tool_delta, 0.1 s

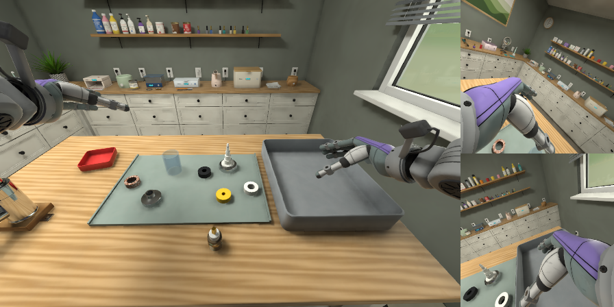R 233 261 338, -67 64 37, 48 0 88, 96, tips 15 -12 123, 21 106 124, 4 106 125, -12 107 122. L -279 129 385, 47 45 76, 84 3 -54, 96, tips 15 12 123, 21 -106 124, 4 -106 125, -13 -107 122. Base. Head 1 35. Camera 435, 0 58 81, 100 0 0

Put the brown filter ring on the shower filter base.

R500500500t500500500i500500500m500500500r500500500 L436472508501488498500 E500500
